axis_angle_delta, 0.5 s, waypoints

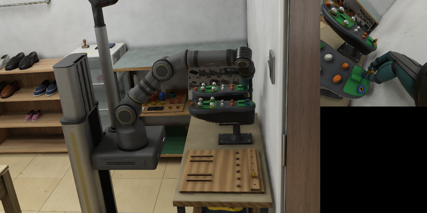R 566 53 207, 0 0 -100, 26 97 0, 11, tips 13 26 105, 20 49 106, 5 51 106. Base. Camera 515 -1448 790, -20 90 -38, 98 17 -11

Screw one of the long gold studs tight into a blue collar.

position: -0.3 -0.1 -0.9; gripper: 0.0; thumb: 0.0 0.9 -0.2; index: -0.1 -0.5 -0.1; middle: 0.0 -0.5 -0.2
base: 0.0 0.0 0.0
